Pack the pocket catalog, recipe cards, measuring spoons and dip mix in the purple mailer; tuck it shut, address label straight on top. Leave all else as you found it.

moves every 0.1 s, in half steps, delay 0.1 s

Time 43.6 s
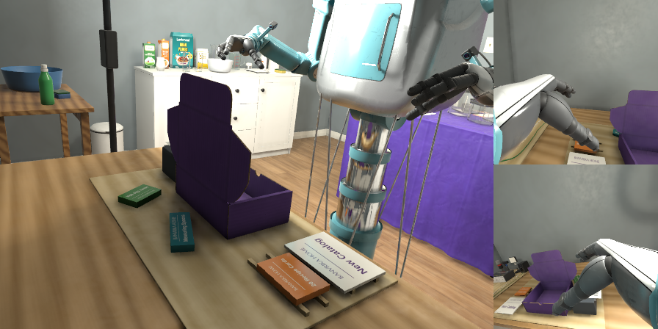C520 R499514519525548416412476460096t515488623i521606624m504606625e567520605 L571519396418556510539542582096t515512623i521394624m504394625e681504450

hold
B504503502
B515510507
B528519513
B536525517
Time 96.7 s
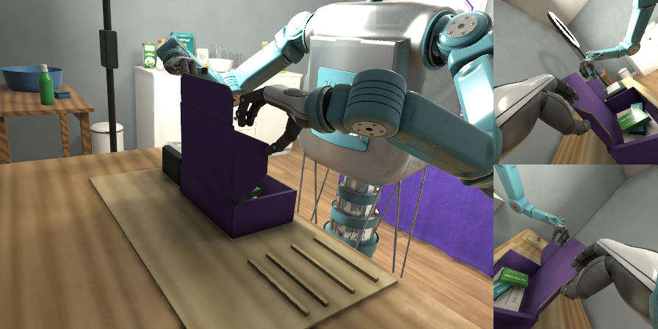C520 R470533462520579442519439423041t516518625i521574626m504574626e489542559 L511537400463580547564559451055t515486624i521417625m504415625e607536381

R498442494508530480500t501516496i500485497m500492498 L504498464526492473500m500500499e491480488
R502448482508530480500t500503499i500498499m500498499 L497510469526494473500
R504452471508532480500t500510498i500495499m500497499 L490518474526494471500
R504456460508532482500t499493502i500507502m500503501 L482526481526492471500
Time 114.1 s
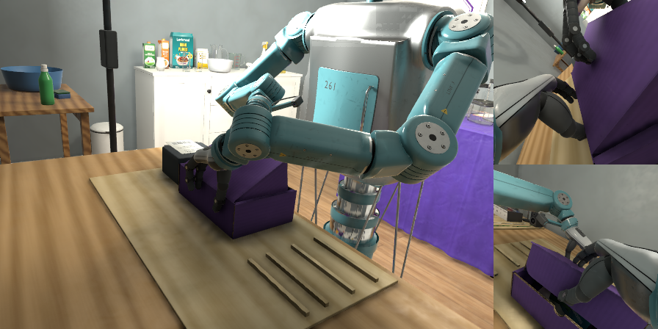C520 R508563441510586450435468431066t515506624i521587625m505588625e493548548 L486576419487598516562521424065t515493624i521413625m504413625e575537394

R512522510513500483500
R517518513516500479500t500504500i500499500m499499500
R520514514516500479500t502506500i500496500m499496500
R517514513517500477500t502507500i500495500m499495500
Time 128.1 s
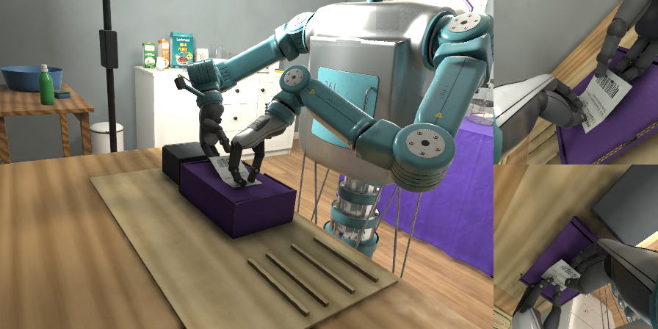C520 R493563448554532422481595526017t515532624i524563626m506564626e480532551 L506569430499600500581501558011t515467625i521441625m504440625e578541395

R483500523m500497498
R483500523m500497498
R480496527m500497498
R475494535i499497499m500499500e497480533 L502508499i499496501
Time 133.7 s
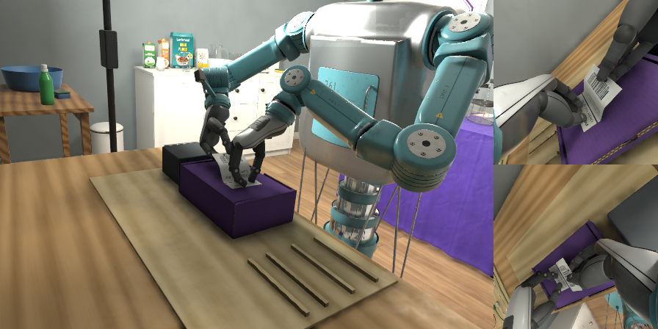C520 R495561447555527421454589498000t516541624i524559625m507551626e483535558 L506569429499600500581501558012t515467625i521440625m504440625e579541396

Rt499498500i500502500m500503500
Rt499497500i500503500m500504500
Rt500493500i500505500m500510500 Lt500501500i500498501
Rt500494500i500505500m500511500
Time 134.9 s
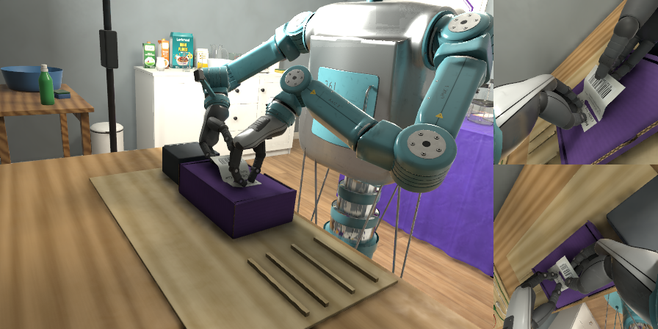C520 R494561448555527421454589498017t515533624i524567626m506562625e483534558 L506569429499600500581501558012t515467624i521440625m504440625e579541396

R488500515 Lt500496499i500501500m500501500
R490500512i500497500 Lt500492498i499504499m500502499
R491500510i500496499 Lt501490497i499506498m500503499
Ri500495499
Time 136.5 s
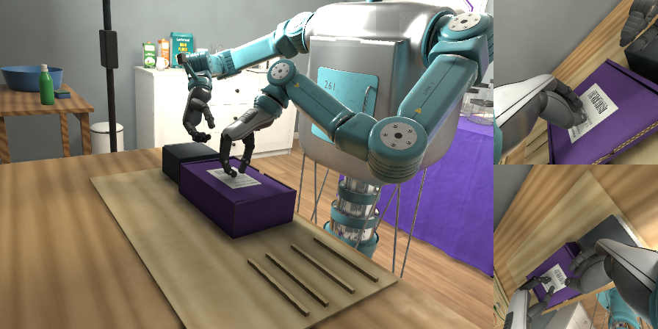C520 R480553468555527421454589498013t515533624i524561625m506562625e484522577 L500568438500600500581500558013t515467624i521439626m504440625e570540402

R482480521 L501508502
hold
R500500500 L503508501i500499500
hold
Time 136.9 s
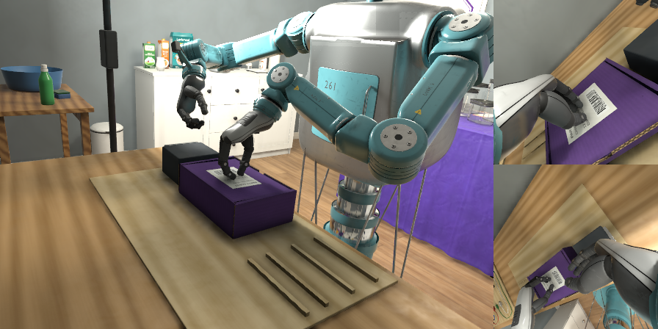C520 R476547474555527421454589498013t515533624i524561625m506562625e484517582 L500569438499600500581501559012t515467624i521441625m504440625e570541402

hold
L501502502
L500490504i500498500
L490480519
L473478538i500500501
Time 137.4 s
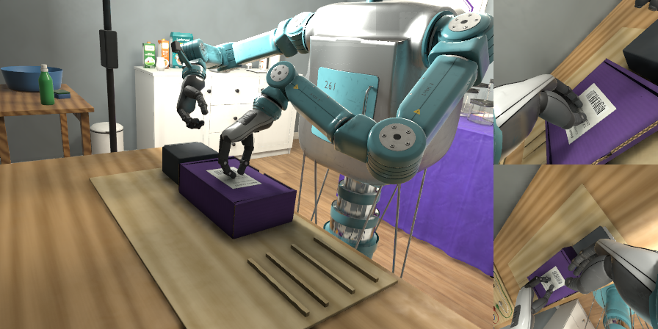C520 R476547474555527421455589498013t515533624i524561625m506562625e485517582 L500568439500600500581500558012t515467624i521439625m504440625e570541403

L470492541i500501500e463488533
L477510530i500501500
L489522517
L498522505
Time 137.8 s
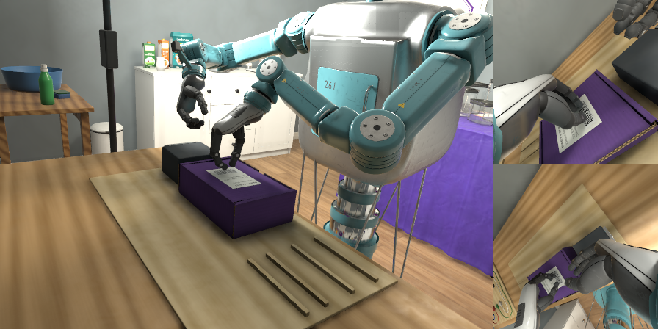C520 R476547474555527421455589498013t515533624i524561625m506562625e485517582 L495567446500600500581500558012t515467624i521440625m504440625e563539408

L501516502
hold
hold
hold
hold
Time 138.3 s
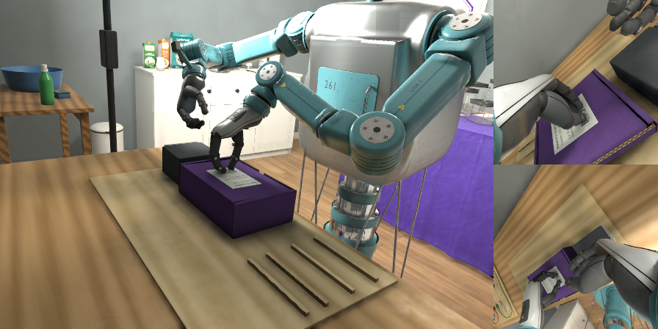C520 R476547474555527421455589498013t515533624i524561625m506562625e485517582 L494569446499600500581501559012t515467624i521441625m504440625e564540409

hold
L502498499
L502480499i500498501
L500474500
L501482502i500501500
hold
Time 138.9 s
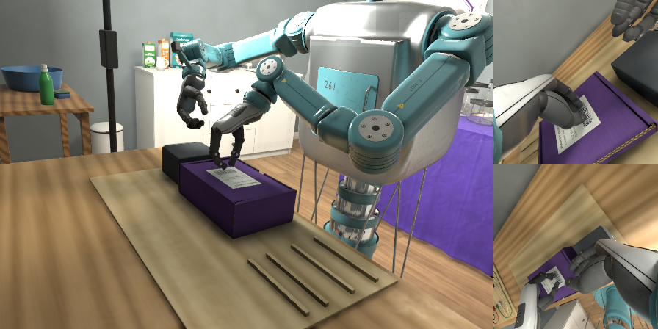C520 R476547474555527421455589498013t515533624i524561625m506562625e485517582 L495566446500600500581500558013t515467624i521439626m504440625e563539409

hold
hold
R483486523t500493500i500506500m500506500 L507466491503500503500t500506500i500494500m500494500e495478476
R466472547t500488500i500512500m500512500 L520434478507500506500t500511500i500488500m500488500e497450446
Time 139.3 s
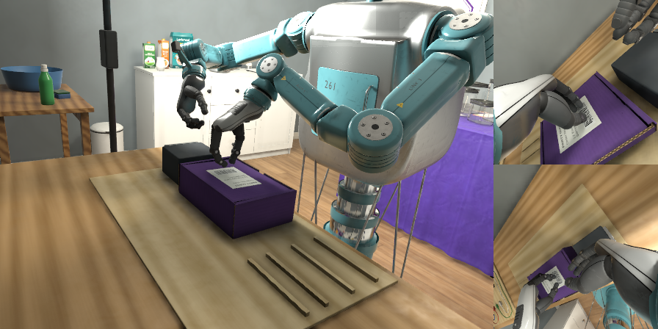C520 R475547474555526421455589498014t515532624i524561625m506562625e485517582 L495565446500600500581500558012t515467624i521440626m504440625e563538409

R459464558t500483500i500516500m500516500 L542432457514500510500t500516500i500484500m500485500e527454422
R462466552t500482500i500517500m500517500 L559450440519500512500t500517500i500483500m500484500e569484415
R476480532t500482500i500517500m500517500 L567458428523500515500t500518500i500483500m500483500e595502418
R492492512t500482500i500518500m500517500 L567460428523500517500t500518500i500482500m500482500e609502426
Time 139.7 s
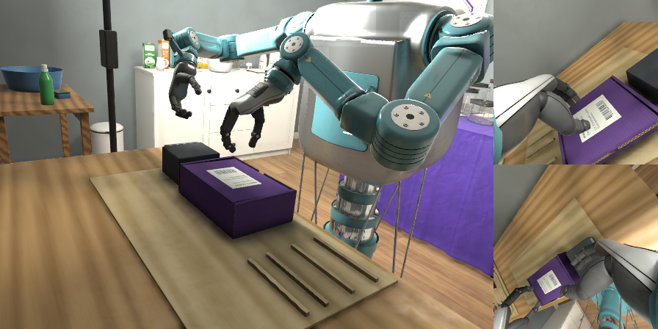C520 R467540485555527421454589498053t515513624i524581625m507581625e487510588 L504551437491599511581501558049t515485624i521421626m504421625e569531395

Rt500483500i500518500m500517500 L568460430523500515500t500517500i500482499m500482500
Rt500485499i500516499m500517500 L564462436522500513500t500516499i500483498m500482500
Rt500489499 L540476459514500508500t500513499m500487500
R500502500 L513492484i500494499
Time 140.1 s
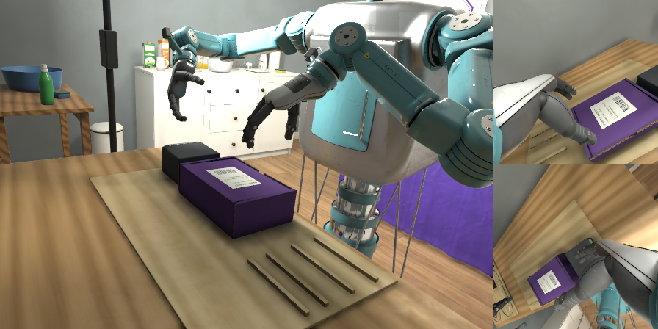C520 R467540486555527421454589498096t515492624i524604625m507603626e487509589 L517543423480594526581501559094t515507624i521398625m504398625e593531381

hold
L500502500500500500500
hold
hold
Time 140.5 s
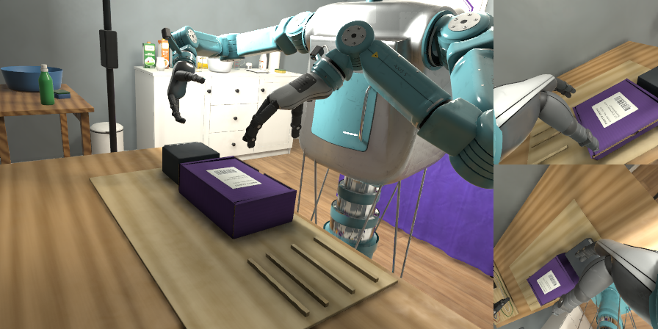C520 R467540486555527421455589498096t515488623i524606624m507606625e487509589 L518543423480594527581500558096t515512623i521394624m504394625e597530379

L498500501
hold
L497500499
hold
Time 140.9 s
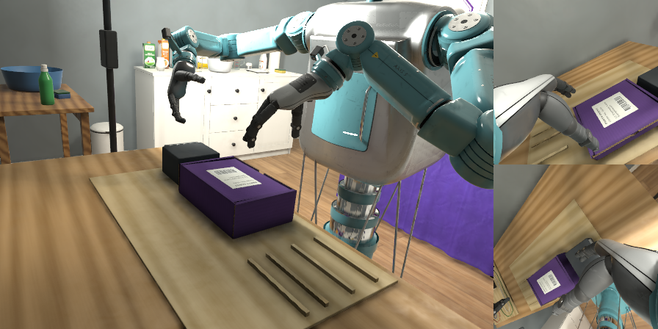C520 R467540486555527421455589498096t515488623i524606624m507606625e487509589 L518543423480594527581500558096t515512623i521394624m504394625e597530379

hold
hold
hold
hold
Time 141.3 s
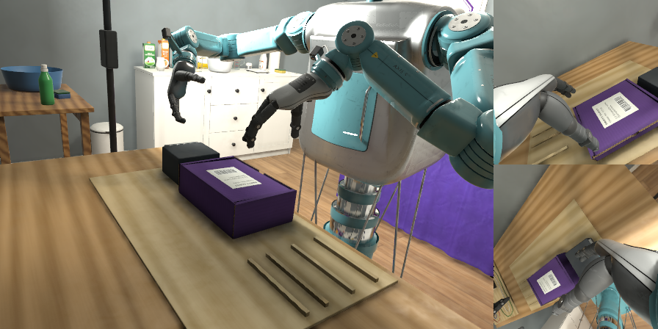C520 R467540486555527421455589498096t515488623i524606624m507606625e487509589 L518543422480594527581500558096t515512623i521394624m504394625e597530379

hold
hold
hold
hold
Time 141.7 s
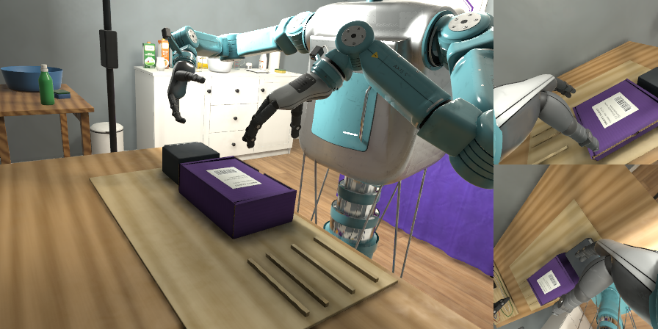C520 R467540486555527421455589498096t515488623i524606624m507606625e487509589 L518543423480594527581500558096t515512623i521394624m504394625e597530379

hold
hold
hold
hold
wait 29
done
